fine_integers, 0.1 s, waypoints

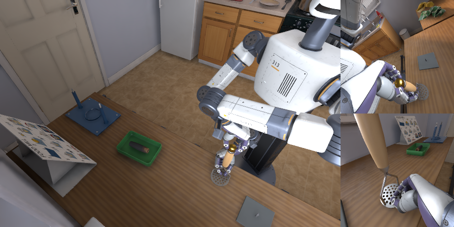R 424 114 13, 42 54 -73, 80 -61 0, 0, tips 20 35 123, 17 54 122, 7 43 73, -10 41 64, -21 39 58. L 442 122 253, 1 0 -100, 81 -59 0, 19, tips 14 -28 124, 24 -63 125, 6 -62 125, -10 -43 56, -22 -42 51. Base. Camera 829 372 854, -31 -61 -73, -89 45 0
42352,11353,1346,-23782,-11796,-9408,0,1968,3514,12252,1731,5437,12209,651,4347,7282,-977,4061,6426,-2136,3936,5809,44179,12198,25304,27999,14227,109,1879,1410,-2844,12415,2389,-6258,12502,625,-6187,12528,-1043,-4286,5604,-2205,-4203,5067,0,0,0

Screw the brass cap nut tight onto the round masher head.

42392,11149,426,-23910,-11855,-9200,869,1510,2961,12392,1536,6357,12518,672,4357,7123,-980,4061,6430,-2145,3932,5795,44351,12231,25220,27508,15052,-1,2198,1410,-2644,12415,2389,-6558,12502,725,-6387,12528,-1064,-4313,5600,-2167,-4203,5057,-28,-51,8
